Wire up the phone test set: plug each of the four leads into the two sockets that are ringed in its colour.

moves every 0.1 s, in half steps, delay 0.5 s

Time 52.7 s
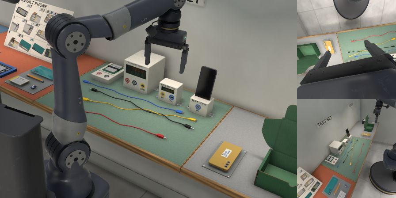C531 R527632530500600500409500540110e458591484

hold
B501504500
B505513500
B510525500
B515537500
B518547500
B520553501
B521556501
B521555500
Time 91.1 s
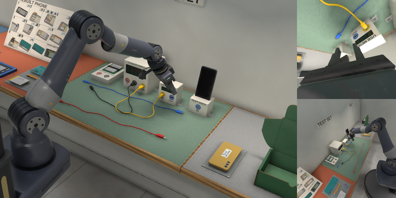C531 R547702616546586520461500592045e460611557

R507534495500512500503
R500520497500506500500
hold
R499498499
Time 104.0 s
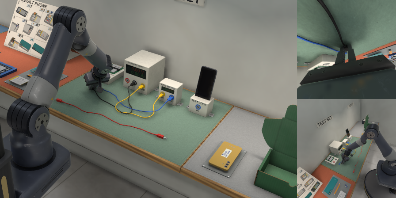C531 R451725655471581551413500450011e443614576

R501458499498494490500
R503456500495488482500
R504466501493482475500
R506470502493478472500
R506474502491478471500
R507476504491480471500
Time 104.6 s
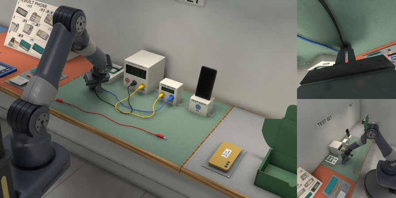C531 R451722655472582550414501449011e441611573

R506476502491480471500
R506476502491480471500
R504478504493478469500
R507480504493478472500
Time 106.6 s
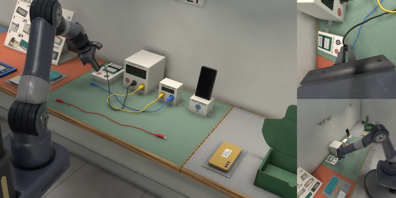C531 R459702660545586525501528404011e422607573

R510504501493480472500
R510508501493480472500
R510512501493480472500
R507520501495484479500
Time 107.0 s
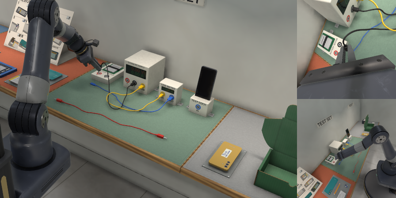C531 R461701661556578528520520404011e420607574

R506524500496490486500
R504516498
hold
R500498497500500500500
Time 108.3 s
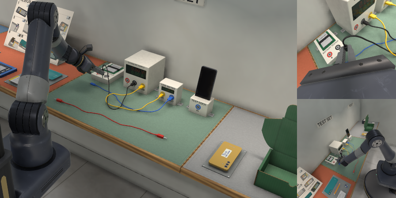C531 R464707663572558537546500411011e418612580

R503514508
R501512501
R501514499
R500514497
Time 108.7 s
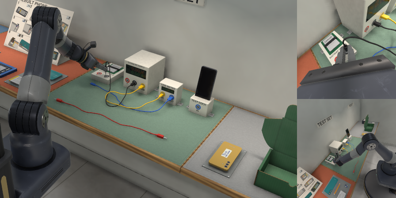C531 R467708675572559537546500411011e419618587

R500516497
R500518497
R500518497
R500520497
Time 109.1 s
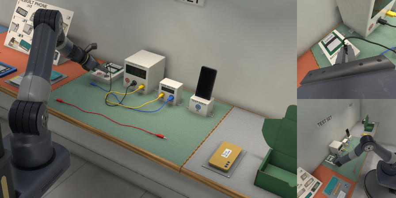C531 R467712677572558537546500411011e420622591

R499524499
R499528499
hold
hold
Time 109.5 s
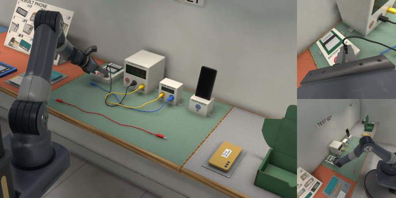C531 R467715677573558538546500411011e420623592

R500510497
R500498497
R500494497
R500490497
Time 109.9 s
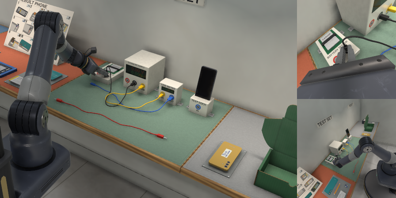C531 R467716677573557538546500411011e420625593

hold
hold
R499490499501500499514
hold
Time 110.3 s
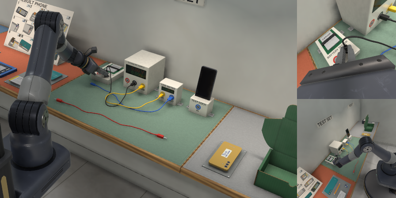C531 R467716677572558537546500411011e420624592

hold
hold
hold
hold
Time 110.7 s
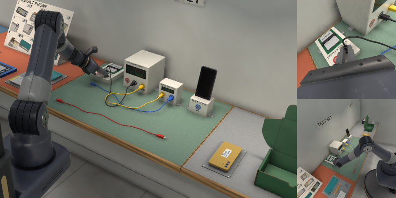C531 R468716677572559537546500411011e420624592

hold
hold
R482482487500500503500
R465466477500502506500
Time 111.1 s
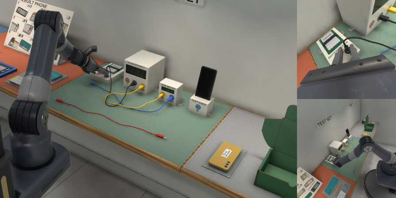C531 R467715677572558537546500411025e420623592

R465462477502508515500
R473472482502516525500
R481474486502518531500
R484476485502518534500
R488476487502518534500
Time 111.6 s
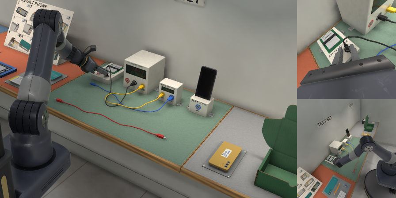C531 R463711675571560537546501411025e418620589

R489476488502518531503
R489476488502518531500
R491478489503518532500
R494476489503518532500
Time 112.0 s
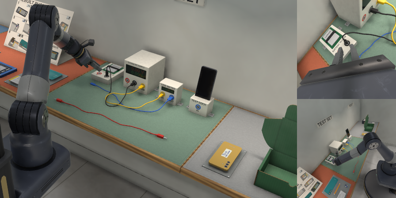C531 R459706672563572531535510407025e418616585

R497476489501518533500
R494478489501518533500
R494478489502520531500
R491480489503518532500
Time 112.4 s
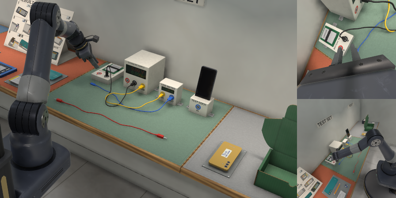C531 R456701669545586524516519403028e421612580

R489486488503518532500
R490500491502518531500
R493514493501518533503
R496522496502518534500
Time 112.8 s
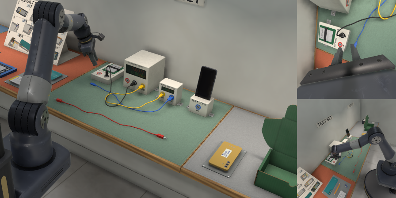C531 R454696667526595520496521402028e425610577

R497522497503518532500
R497524497502518531500
R497526497502518531500
R500526497503518532500
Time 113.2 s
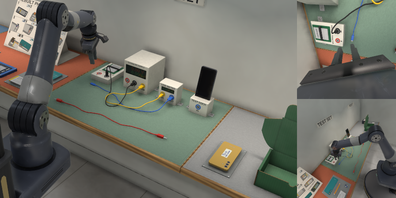C531 R452696666505598519478520405031e429610577

R501526499503518532500
R500530497502518531500
R500532497502518531500
R500534497502514525500
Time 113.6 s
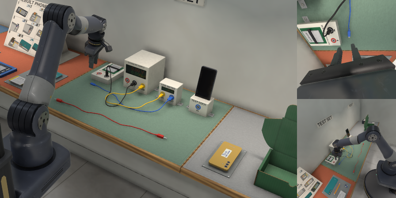C531 R451702666484596522460514409031e435613578

R500530497502510515500
R500518497
R500506497500500503500
hold
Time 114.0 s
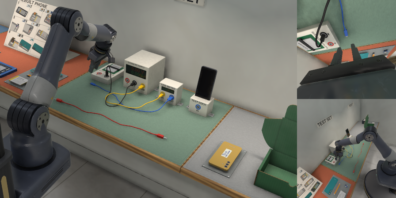C531 R451709666464589527446504416031e441617581

hold
hold
R500516497
R500536497
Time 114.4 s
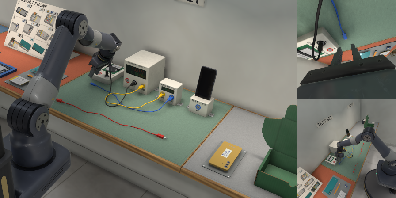C531 R451713665459586529442500419031e443619582

R500544497
R500540497500498497500
R500532497
R500522497500500500500
R500510497
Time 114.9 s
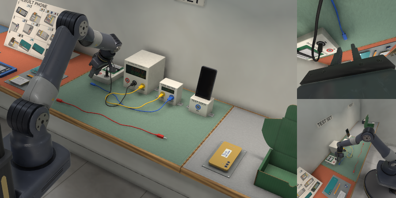C531 R451716665459586529442500418031e444621583

hold
R499498499
hold
R501498499500500500469
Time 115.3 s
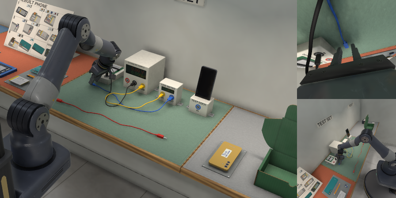C531 R451724665459587528443500418031e445624586

hold
hold
hold
hold
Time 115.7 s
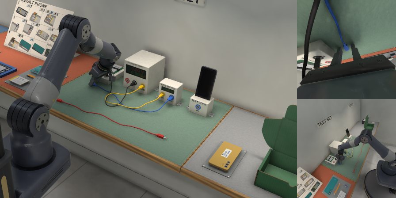C531 R451725665459587529443500418031e445625586

hold
hold
hold
R499476483500502500500
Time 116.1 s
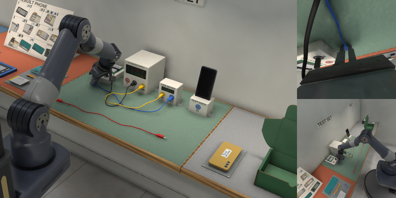C531 R451725665459587528443500418012e445625586

R499456465500504500500
R498452436500510500500
R496464414500516500500
R498480402500520500500
R501492397500522500500
R508498398500522500500
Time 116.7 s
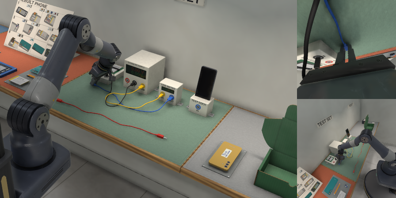C531 R451724664459587529442500418011e445623585

R520498400500524500500
R537500404499528501500
R551500409497530500500
R565500418499530499500
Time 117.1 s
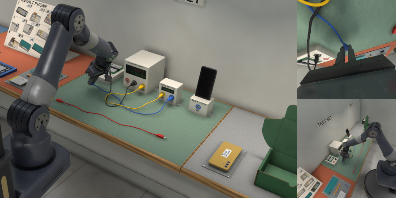C531 R451716647463587534433501426011e441609570

R572500425500530500500
R578500433500532500500
R580500440499532499500
R585500444499534499500
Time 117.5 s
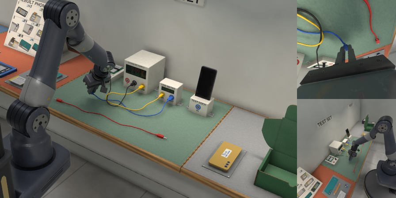C531 R455715625470586541420500440011e440601556

R586500448499534499500
R588498452500534500500
R589498454500534500500
R589498456499534499500
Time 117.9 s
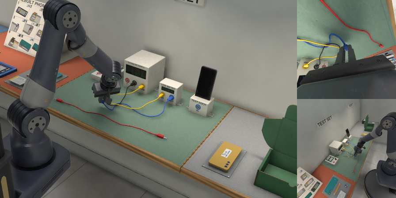C531 R471716608480586546408500460011e442598546

R591498463499532499500
R594492479500532500500
R595486496500532500500
R592480517499530499500
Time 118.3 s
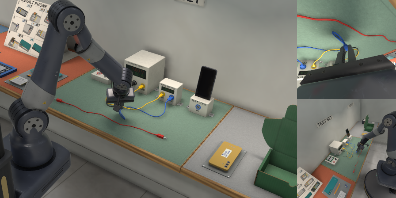C531 R492715595494586550401500489011e449599540

R591476533501530499500
R588474543501530499500
R585474546500528500500
R588478546500526500500
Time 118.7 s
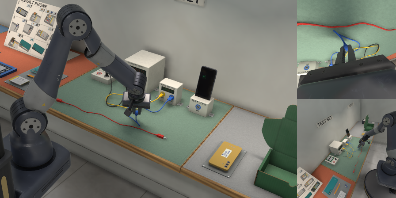C531 R510715589505587550401500510011e454601538

R589482541501524499500
R586488533501520499500
R579494525501518499500
R565498517501512499500
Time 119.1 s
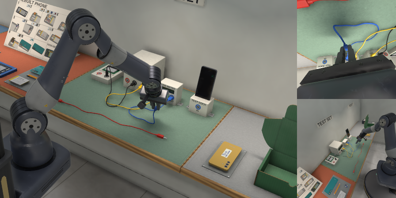C531 R533709596517587546406500535011e462607543

R545500510
R521500503500502500500
hold
hold
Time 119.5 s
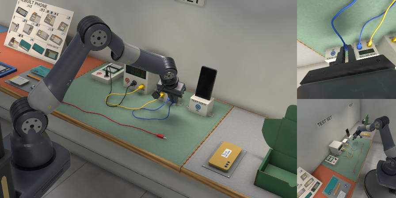C531 R552706605525587543414500550011e471615548

hold
hold
hold
hold
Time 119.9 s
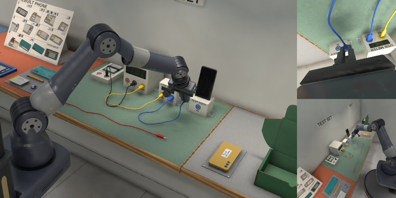C531 R561707607527587542416500554011e475620550

R497498500
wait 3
R511510494501500499500
R525522487503500497500
R533530484504500496500
R535530485504500496500
